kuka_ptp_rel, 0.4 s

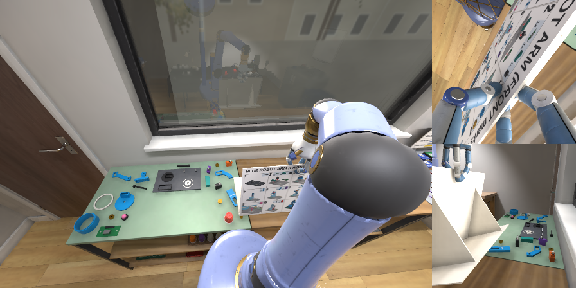R joints 25 5 -9 104 0 73 -34, 368 -207 1162, -4 1 -100, 100 0 -4, 0, tips 0 -11 145, 5 3 146, -5 3 146. Torso joints 592. Base. Camera 24 144 1623, 75 -6 -66, -8 -100 0

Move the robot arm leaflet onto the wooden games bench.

PTP_REL {A1 6.66, A2 9.39, A3 -3.94, A4 -7.19, A5 2.90, A6 -2.15, A7 -11.27}
GRIP(5.2)
